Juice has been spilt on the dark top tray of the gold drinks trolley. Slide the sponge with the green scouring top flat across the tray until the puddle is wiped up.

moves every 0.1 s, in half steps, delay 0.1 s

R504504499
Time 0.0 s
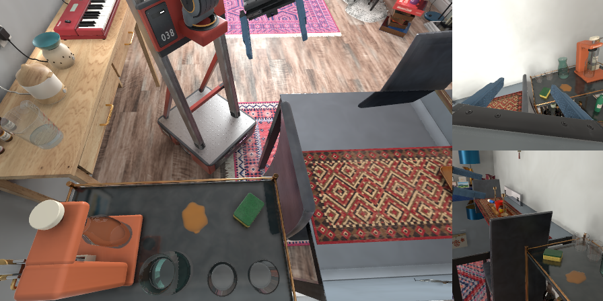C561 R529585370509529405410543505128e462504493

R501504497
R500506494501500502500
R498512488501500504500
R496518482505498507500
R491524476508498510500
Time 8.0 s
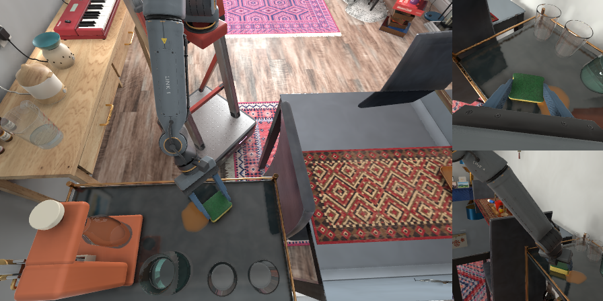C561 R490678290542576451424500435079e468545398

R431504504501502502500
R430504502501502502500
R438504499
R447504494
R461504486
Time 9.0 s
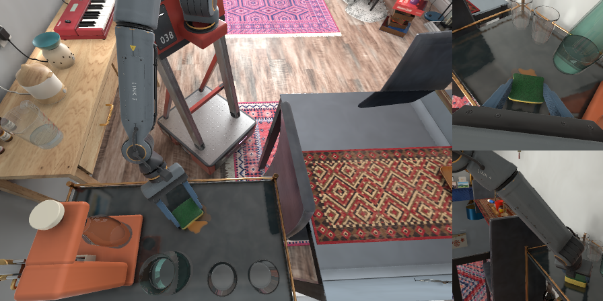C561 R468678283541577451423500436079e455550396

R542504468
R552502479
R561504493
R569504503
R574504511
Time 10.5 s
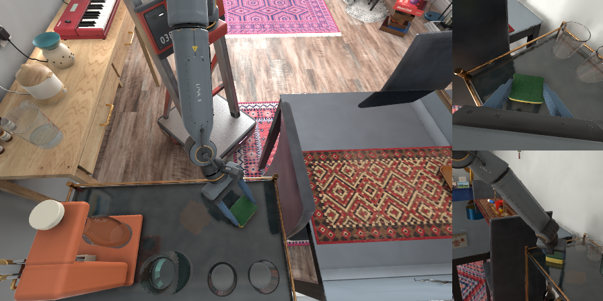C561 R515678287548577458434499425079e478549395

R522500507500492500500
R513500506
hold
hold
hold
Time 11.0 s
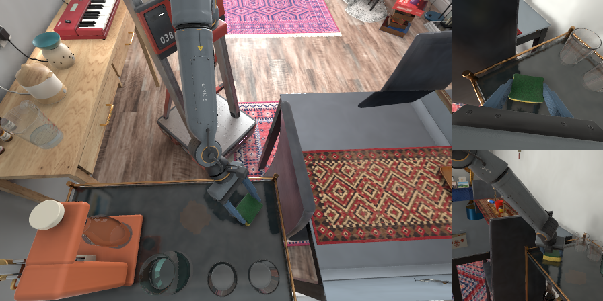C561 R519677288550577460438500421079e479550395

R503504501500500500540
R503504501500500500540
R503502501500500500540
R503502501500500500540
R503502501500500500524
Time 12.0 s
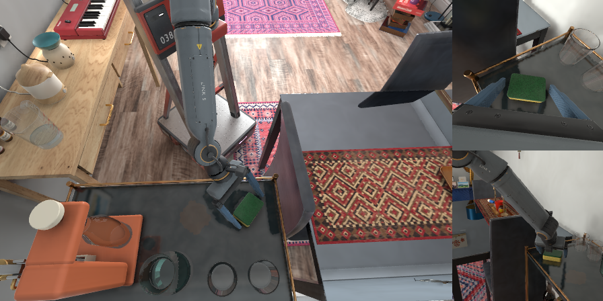C561 R518676289550577460438500421120e479549395

R479448518500500500508
R471432525
R464426530
R461428533
R463436533
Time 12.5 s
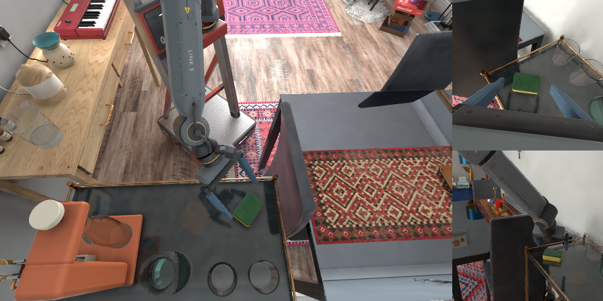C561 R510659295550577460438500422128e475537404

R468450529
R478464521
R488478513
R494488506
R499498504
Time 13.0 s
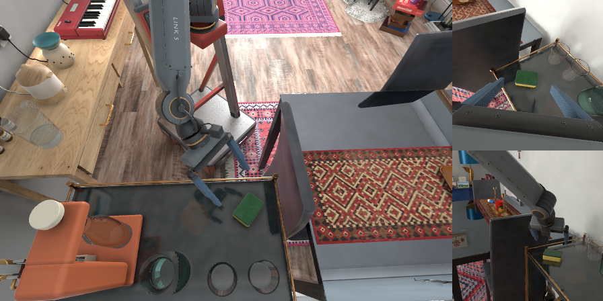C561 R503648300550577460438500422128e472528414

hold
hold
hold
hold
hold
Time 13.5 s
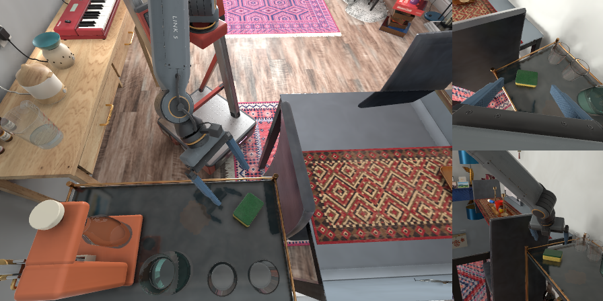C561 R503647300550577460438500421128e471528414

hold
hold
hold
hold
hold
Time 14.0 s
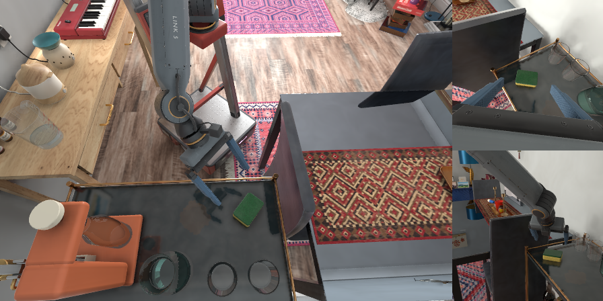C561 R503647300550577460438500421128e471528414

hold
hold
hold
hold
hold
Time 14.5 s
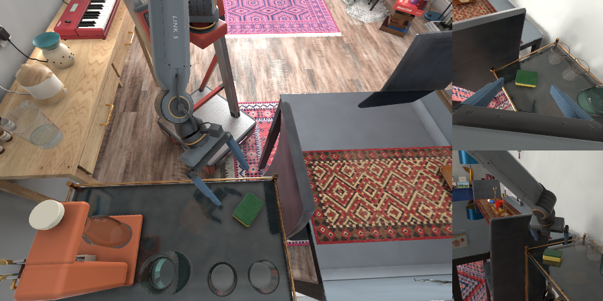C561 R503647300550577460438500421128e471528414

done
